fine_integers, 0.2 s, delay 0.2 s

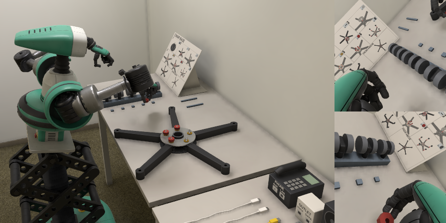R 498 135 92, -1 2 -100, 76 65 0, 21, tips 15 29 124, 24 66 125, 7 64 125, -10 43 56, -22 42 51. L 357 463 182, 1 1 -100, -97 26 -1, 21, tips 17 -22 107, 17 -72 108, 7 -44 75, -9 -40 66, -22 -39 60. Base. Camera -34 -1591 954, 31 83 -46, 93 -37 -3
49778,13491,9225,-13075,-28340,-231,2123,1496,2861,12388,2389,6564,12513,652,6405,12495,-1042,4254,5607,-2189,4201,5098,35681,46258,18182,-19060,24774,-12,2099,1698,-2180,10678,1693,-7155,10789,655,-4402,7477,-949,-4029,6568,-2160,-3908,5980,0,0,0

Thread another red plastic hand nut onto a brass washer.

49715,13477,9258,-13077,-28346,-234,635,1694,4757,11796,2220,5552,12234,619,5423,12115,-1067,4242,5608,-2133,4155,5134,35614,46235,18215,-19054,24769,-18,2100,1645,-2239,10725,1668,-7100,10771,602,-4365,7450,-951,-3960,6535,-2133,-3920,5920,4374,-1525,0
